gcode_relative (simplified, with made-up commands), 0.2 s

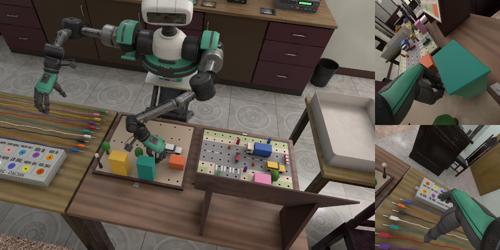R 460 -422 1024, 1 0 -100, 98 -17 1, 96, tips 15 -12 123, 21 106 124, 4 106 125, -13 107 122, -28 104 102. L 538 50 846, 0 -4 -100, 0 -100 4, 7, tips 15 -34 124, 24 -55 126, 7 -57 126, -10 -40 64, -21 -39 57. Base. Camera 1167 257 1790, -68 -8 -73, -18 98 5

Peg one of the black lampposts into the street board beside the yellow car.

T2 G91 G1 X0.0 Y-0.1 Z7.7 A0.0 B0.0 C0.0 S0.0
T2 M100 (index) 0.0 1.6 -0.6
T2 M100 (middle) -0.3 1.4 -0.5
T2 M100 (ring) 0.0 0.0 -2.5
T2 M100 (little) 0.5 -0.5 -1.3
